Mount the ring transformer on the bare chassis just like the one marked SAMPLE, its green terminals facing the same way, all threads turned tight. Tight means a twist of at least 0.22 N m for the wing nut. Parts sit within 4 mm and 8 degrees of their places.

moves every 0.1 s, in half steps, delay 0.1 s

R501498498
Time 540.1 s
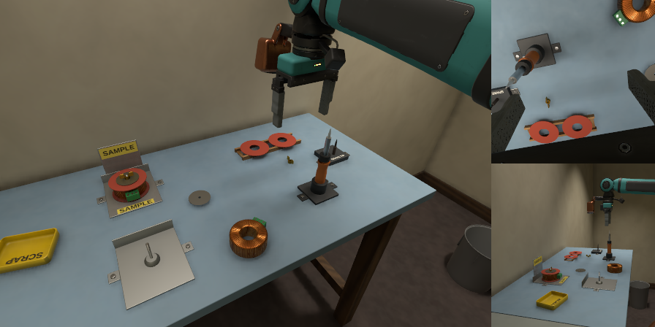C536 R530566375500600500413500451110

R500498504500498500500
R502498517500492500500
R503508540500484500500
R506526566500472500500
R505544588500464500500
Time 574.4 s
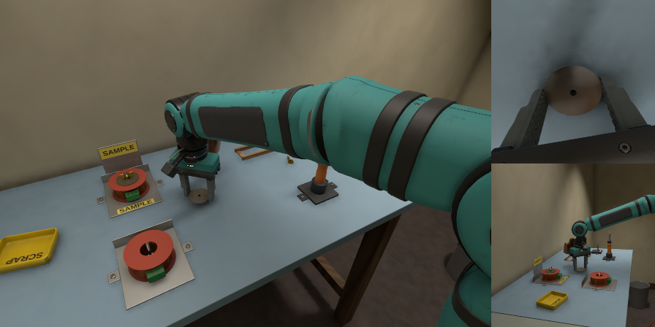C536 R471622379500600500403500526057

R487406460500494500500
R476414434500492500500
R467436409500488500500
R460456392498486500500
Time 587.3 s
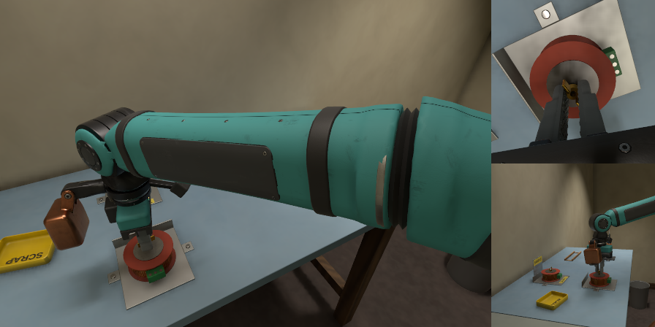C536 R453613331500600500530500405012

R503500499500582500500
R502500499500576500500
hold
hold
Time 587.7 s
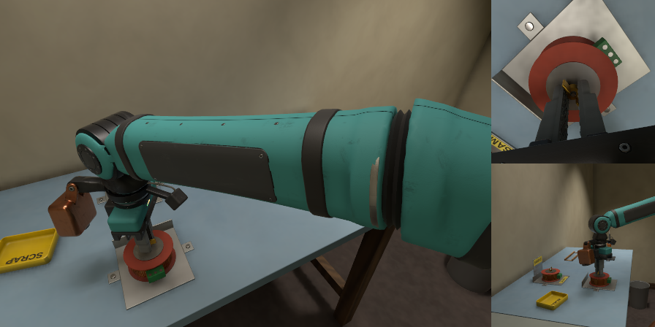C536 R453614331500600500496500400012

R504498498500502500500
hold
R504500498500502500532
hold
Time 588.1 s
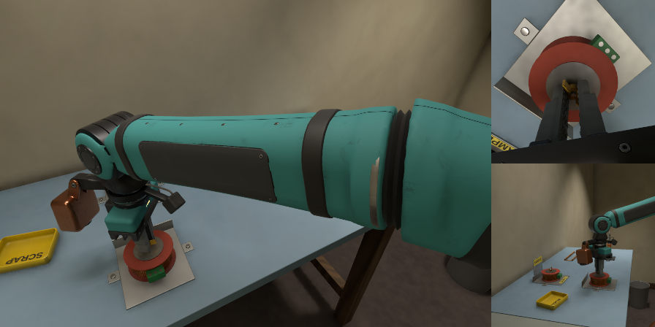C536 R453614331500600500490500400013

R502498500
hold
R504494500
R521488492500498500500
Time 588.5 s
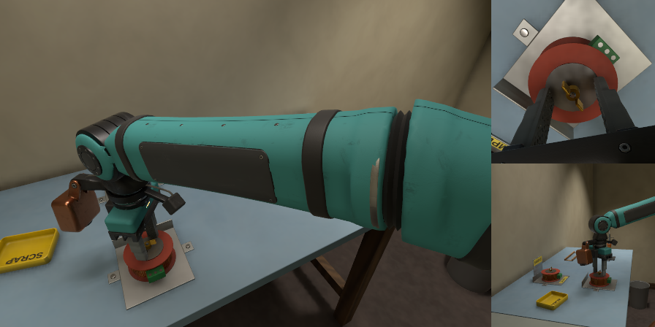C536 R453614331500600500490500401044

R536482482500496500500
R537482466500494500500
R524488454500494500500
R506496449500494500500
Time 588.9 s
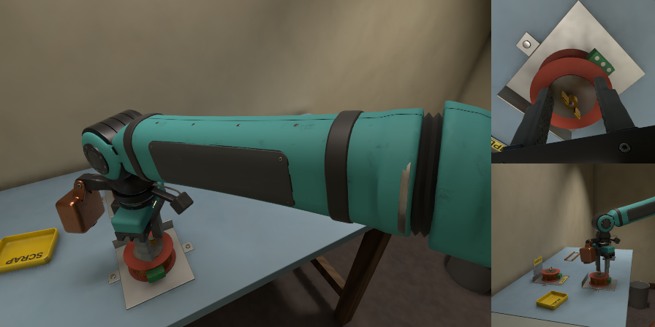C536 R458612328500600500492500400044

R495498454500494500500
R478498467500494500500
R461498480500494500500
R450498494500494502500
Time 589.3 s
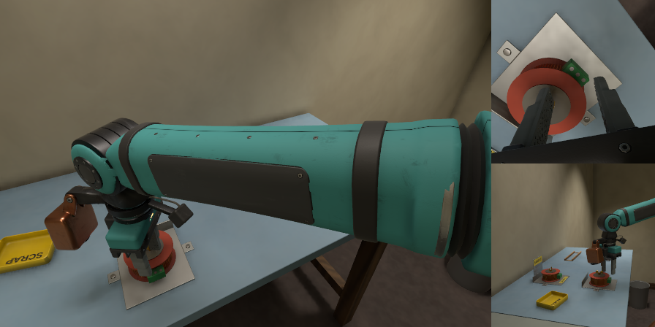C536 R457612321501600500495500400044

R448500504
R463498517498494502500
R479498531498494500500
R497498540500494500500
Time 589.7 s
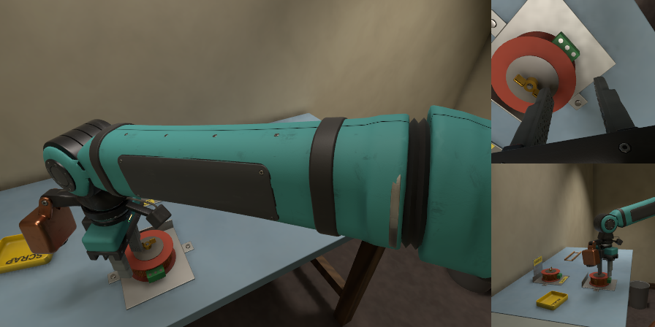C536 R448612321500600500498500400044

R508498540500494500500
R526498532502494500500
R544498520500494500500
R556496507502494502500
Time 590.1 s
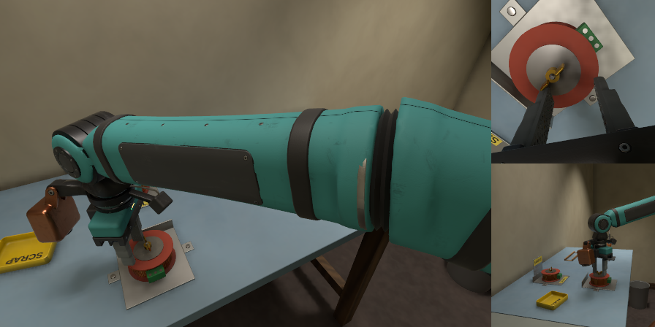C536 R449612328501600500502500400044

R560496498500494502500
R547496482500494500500
R530498469
R512498461500496498500
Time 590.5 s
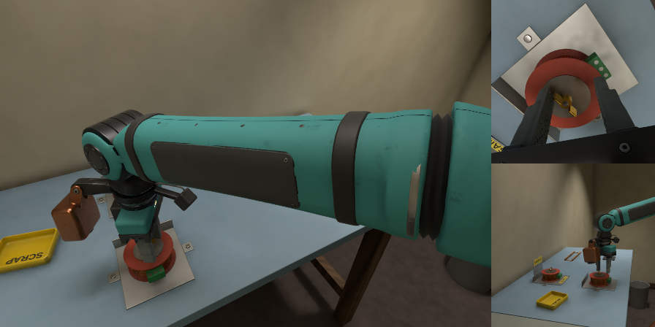C536 R458612327500600500506500400044

R503498458500494500500
R484498465500494500500
R466498475500494500500
R451498488500494500500
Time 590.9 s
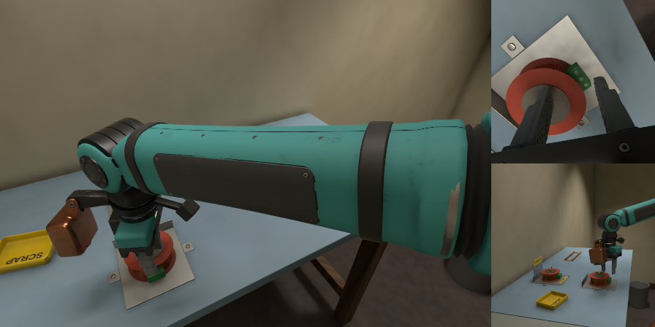C536 R458612322500600500509500400044

R446498497500494500500
R459498512500494502500
R475498527500494502500
R491498537500494502500
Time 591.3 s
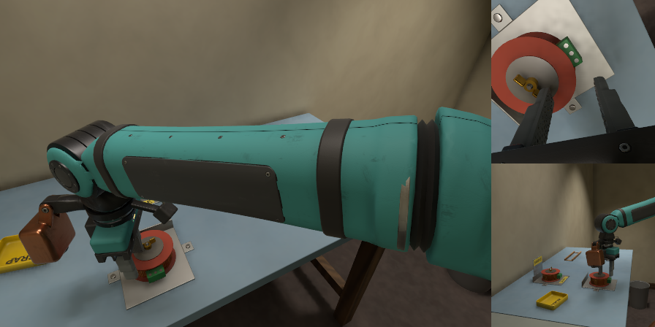C536 R450612321500600500512500401044

R503498541500494500500
R521498535500494500500
R541498526500494500500
R554498515
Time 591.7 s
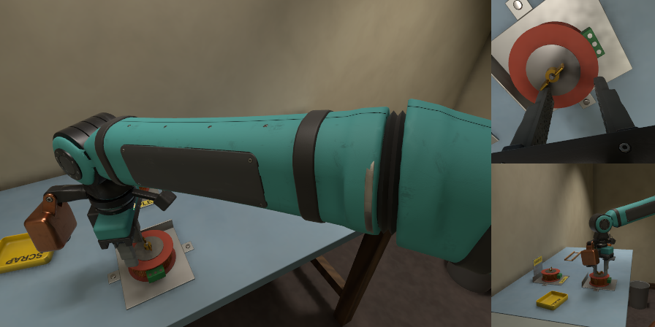C536 R450612328500600500516500401044

R558498506500496500500
R549498488500496500500
R533498474500494500500
R519496463502494500500
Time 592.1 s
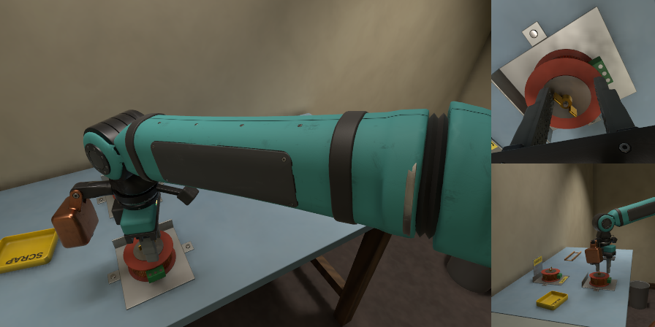C536 R458612329500600499519499402044

R508498459500494500500
R487498463500494500500
R468498470500494500500
R453498481500494500500
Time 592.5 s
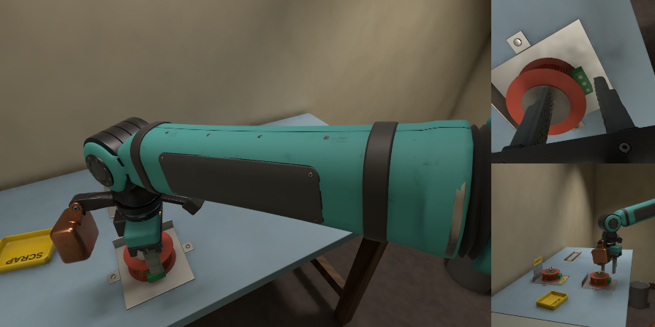C536 R460612322500600500522500403044

R449498490500494500500
R457498506500494500500
R471498524500494500500
R486496536500494500500
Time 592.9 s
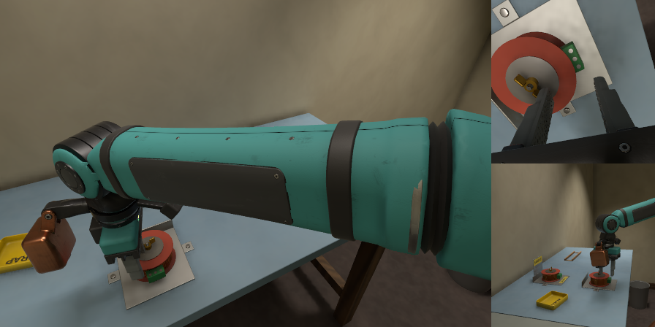C536 R451612320500600500526500403044

R498498539
R517498536499494502500
R537498531499494502500
R552496522500494500500
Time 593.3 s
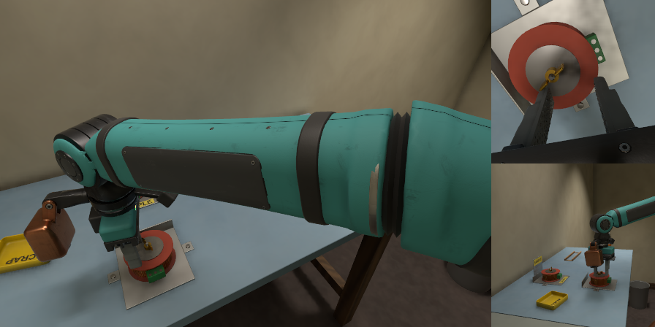C536 R450612327500600500529500404044

R557496514502494501500
R550498495
R537498478500494500500
R525498464
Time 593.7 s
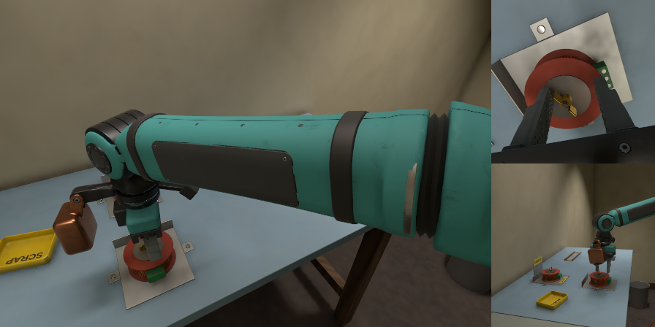C536 R458612329500600500532500405044

R512498460501494498500
R493498461500494500500
R472498466500494500500
R456498475
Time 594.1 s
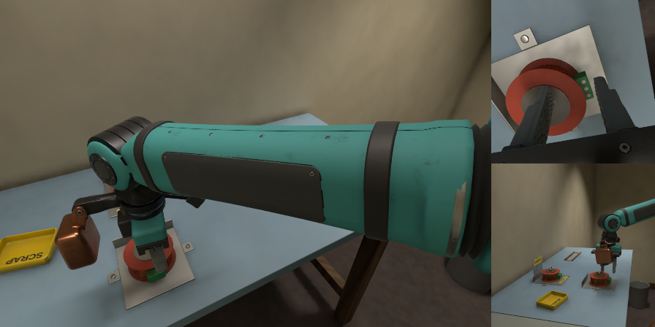C536 R460612323500600500536500407044

R448498484
R455498500
R467500519
R481498533
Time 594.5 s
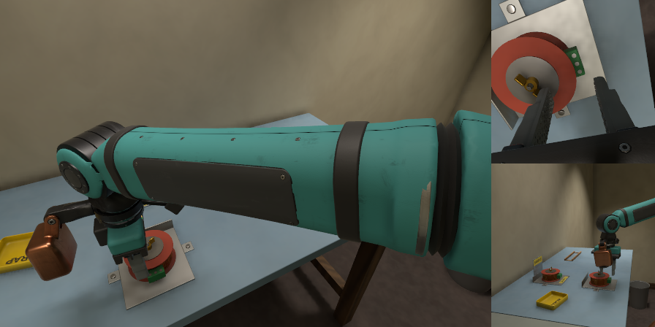C536 R452612321501600500537500407044

R491498539
R512498539
R530498533
R528502528
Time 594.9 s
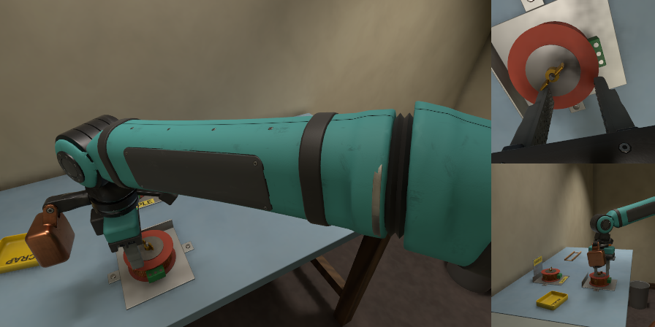C536 R450612326500600500537500407044

R514508525
R504510517
hold
R502498501
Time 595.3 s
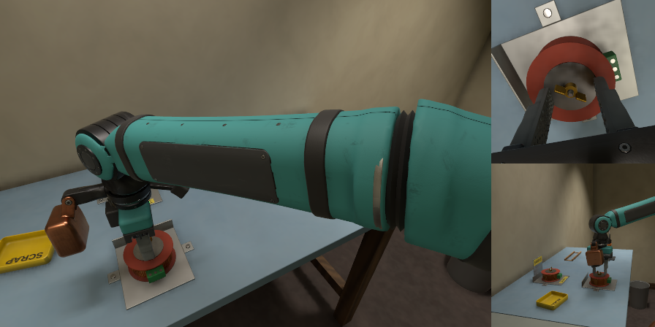C536 R453614331500600500537500407044

hold
hold
R503498499500500500463
hold
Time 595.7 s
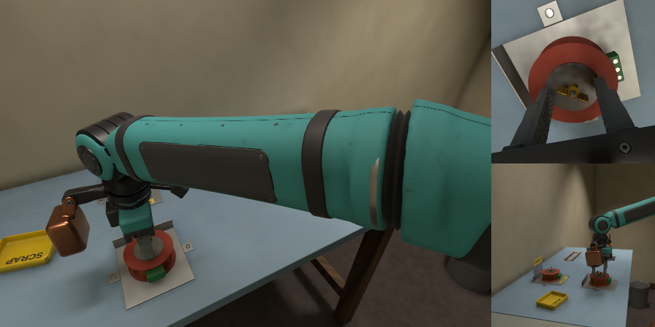C536 R453614331500600500537500407044

R503498499
hold
R503498499500506500500
R503498499500534500500
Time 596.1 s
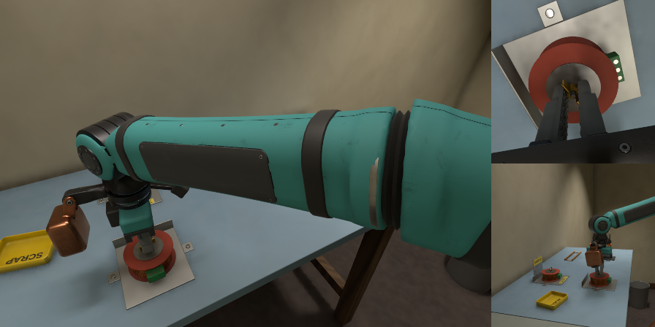C536 R453614331500600500537500407012

R503498499500562500495
R503498499500568500500
R502498498500554500500
R502498498500532500500
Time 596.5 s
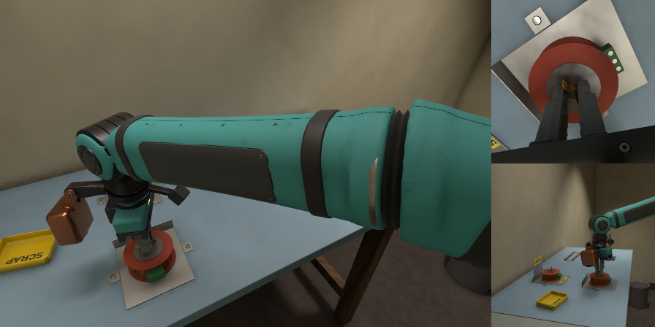C536 R453614331500600500511500401012

hold
hold
hold
hold
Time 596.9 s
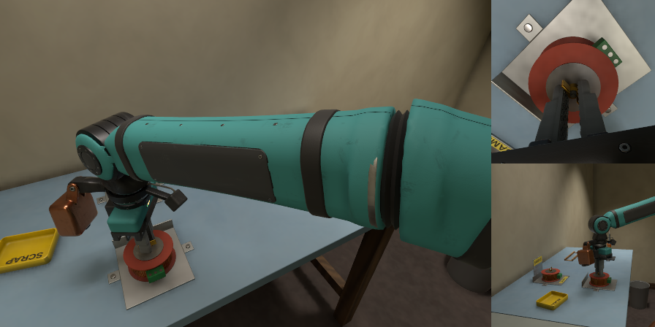C536 R453614331500600500499500400012

hold
R502498498500502500522
hold
hold
hold
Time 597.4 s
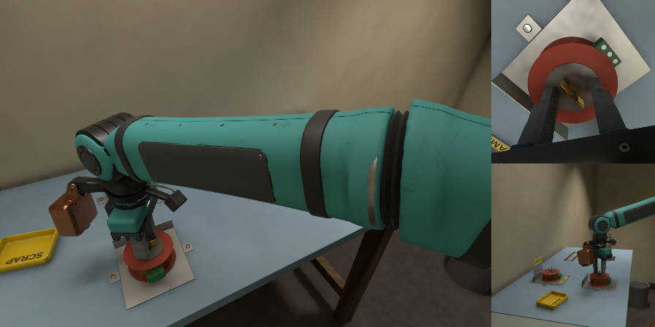C536 R453614331501600500498500400034

R502490500500502502536
R502476500
R502448500
R502416500
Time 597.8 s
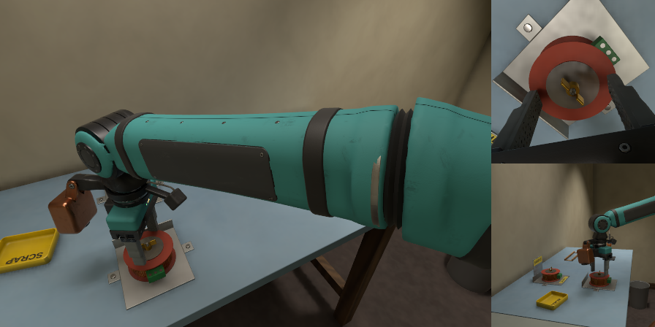C536 R453612331500600499497499400070

R502396500
R504394498
R504412498
R502436500
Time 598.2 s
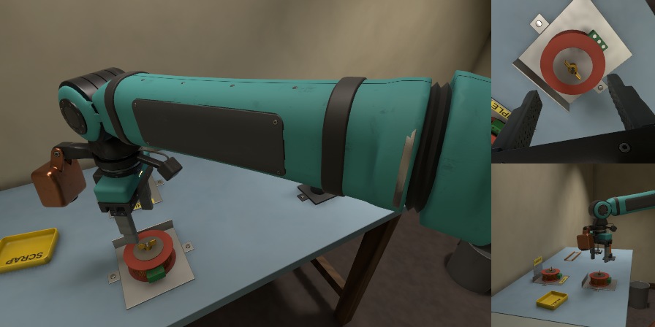C536 R453595331500600500497500400070

R502462500
hold
hold
hold
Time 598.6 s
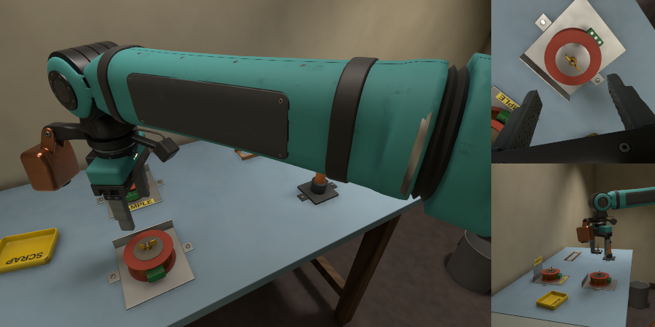C536 R453589331500600500497500400070

hold
hold
hold
hold
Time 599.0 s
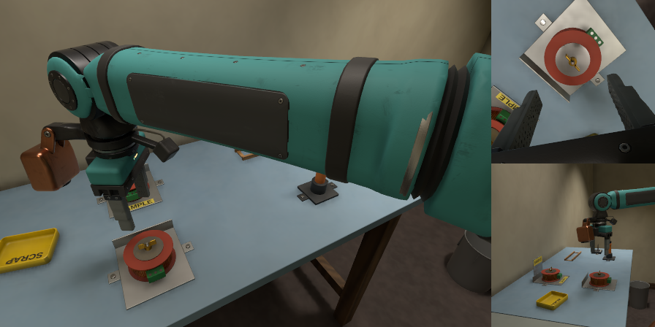C536 R453589331500600500497500400070

hold
hold
hold
hold
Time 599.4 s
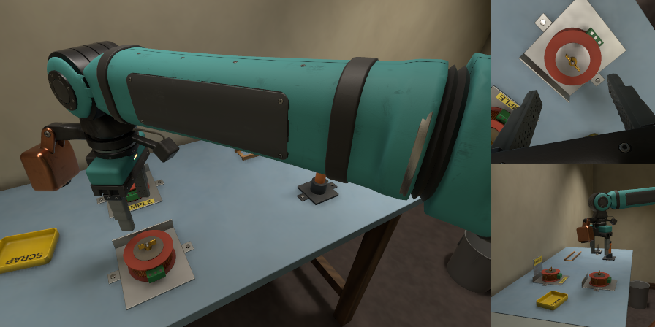C536 R453589331500600500497500400070

done
